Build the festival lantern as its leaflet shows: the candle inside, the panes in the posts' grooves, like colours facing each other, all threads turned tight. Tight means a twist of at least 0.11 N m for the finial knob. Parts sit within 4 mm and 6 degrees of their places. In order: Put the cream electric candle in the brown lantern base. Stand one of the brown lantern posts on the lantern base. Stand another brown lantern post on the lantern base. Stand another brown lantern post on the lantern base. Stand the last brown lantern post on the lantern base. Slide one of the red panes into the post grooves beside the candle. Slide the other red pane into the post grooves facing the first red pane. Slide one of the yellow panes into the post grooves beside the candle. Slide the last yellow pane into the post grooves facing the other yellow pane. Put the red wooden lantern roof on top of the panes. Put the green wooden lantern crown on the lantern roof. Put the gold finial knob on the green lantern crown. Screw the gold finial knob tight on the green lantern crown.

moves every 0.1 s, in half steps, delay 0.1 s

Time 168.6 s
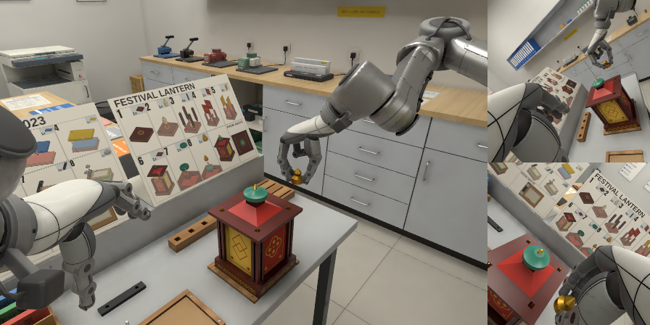C527 R527586406500600501414500551017t516533634i525566635m507565635r489547560e616524451 L459572329508594533478534409104t509510633i525388635m506387635r489387631e488521214

R472460490499464502500t500517495e510474498
R472462490499464502500t500517495
R471462491499462502500t500517495
R471462491499462502500t500517495
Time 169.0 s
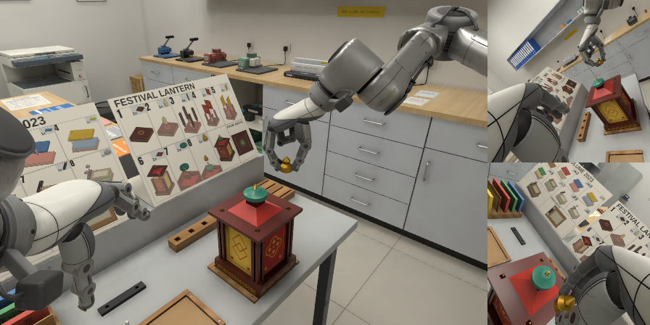C527 R520577403500600501403500525017t516533634i525566635m507565635r489547560e617519450 L459572329508594533478534409104t509510633i525388635m506387635r489387631e488520214

R471464491499464502500t500517495
R472466490499464502500t500517495
R474470491499464502500t500517495
R477478493499464502500t500517495
